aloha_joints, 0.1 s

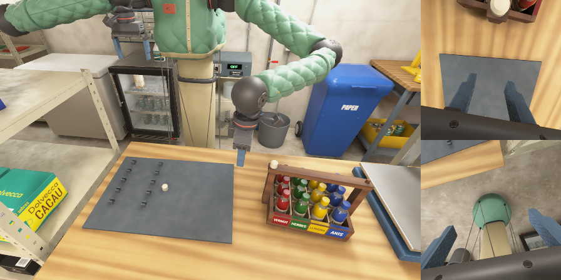R joints 79 44 -75 140 -90 101 -85, 489 -96 398, 0 0 -100, 0 -100 0, 110. L joints 57 52 -61 95 70 -94 123, 808 370 211, -1 0 -100, 100 -8 0, 44. Torso joints 919. Base. Camera 1276 359 643, -77 -14 -62, -18 98 -1
[0.990, 0.902, -1.059, 1.665, 1.226, -1.634, 2.150, 0.40, 1.376, 0.759, -1.312, 2.436, -1.575, 1.760, -1.484, 1.00, 0.919, 0.000, 0.000, 0.000]

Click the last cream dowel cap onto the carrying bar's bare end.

[0.978, 0.843, -1.082, 1.663, 1.191, -1.620, 2.204, 0.40, 1.377, 0.759, -1.311, 2.437, -1.575, 1.760, -1.482, 1.00, 0.919, 0.000, 0.000, -0.001]
